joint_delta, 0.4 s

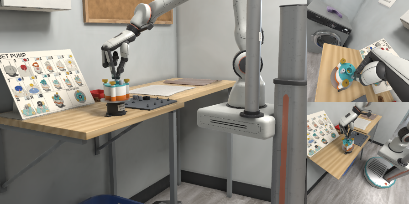R joints -34 0 115 26 39 -66, 456 385 1014, 3 5 -100, 42 91 6, 0, tips 20 57 177, 24 73 178, 9 62 99, -14 58 88, -30 56 80. Torso joints 462. Base. Camera -777 1357 1174, 71 -68 -18, -70 -72 -2

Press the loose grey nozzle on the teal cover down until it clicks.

R501502505506496494501t502511497i502491497m500500502r500500502l500500502 B500500500
